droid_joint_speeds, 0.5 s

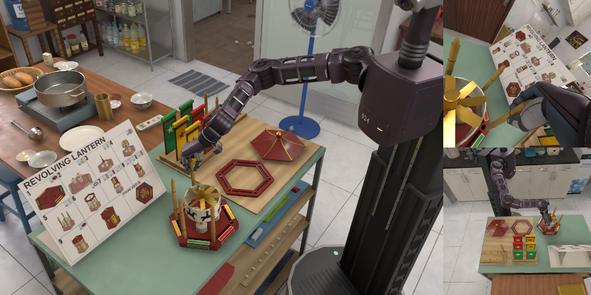R joints 69 46 -83 85 40 -67 75, 598 -254 176, 0 0 -100, 91 -42 0, 6, tips 13 30 105, 20 50 106, 6 48 105, -8 34 51, -18 34 46. Torso joints 779. Base. Camera 894 700 1049, -30 -72 -62, -92 39 0

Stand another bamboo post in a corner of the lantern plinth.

[-0.01, -0.03, 0.00, -0.03, -0.01, 0.00, 0.00, 1.00, 0.000, 0.000, 0.000, 0.000, 0.000, 0.000, 0.000, 0.000, 0.000, 0.000, 0.000, 0.000, 0.000, 0.000, 0.000, 0.000, 0.000, 0.000, 0.000]
